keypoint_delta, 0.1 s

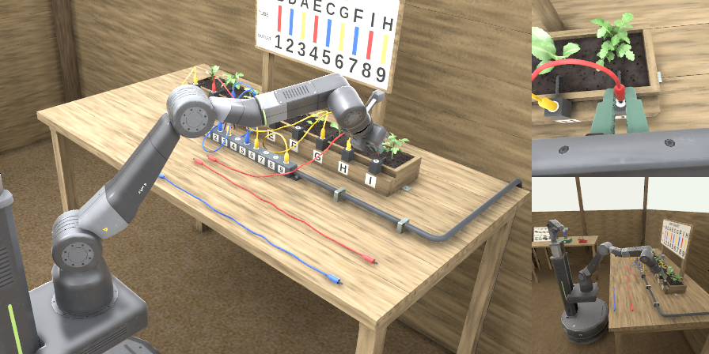R 324 737 1454, 48 72 50, 72 0 -70, 10. Base. Camera 866, 2 50 87, 100 -4 0

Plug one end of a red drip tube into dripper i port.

R500501500508499492493499507 B500500500
